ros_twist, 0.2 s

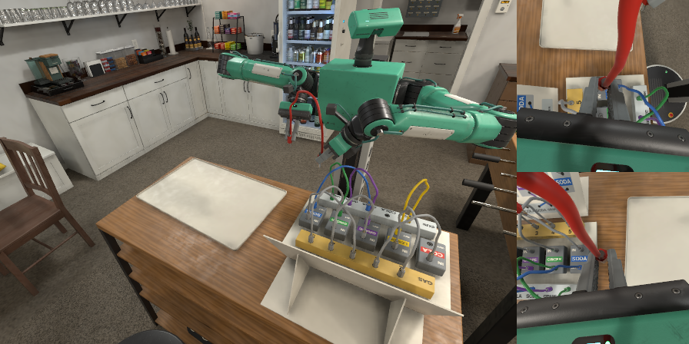R 558 -102 336, 61 10 -79, 16 -99 0, 14. L 644 48 339, -9 -61 -79, -98 17 -2, 14. Base. Camera 1317 259 775, -68 -46 -57, -52 85 -5

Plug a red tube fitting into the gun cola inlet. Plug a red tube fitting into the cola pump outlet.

right_twist: {linear: {x: -0.001, y: 0.003, z: 0.001}, angular: {x: 0.00, y: 0.00, z: 0.00}}
right_gripper: {position: 0.000}
left_twist: {linear: {x: -0.001, y: 0.003, z: 0.000}, angular: {x: 0.00, y: 0.00, z: 0.00}}
left_gripper: {position: 0.000}
cmd_vel: {linear: {x: -0.077, y: 0.308}, angular: {z: 0.03}}
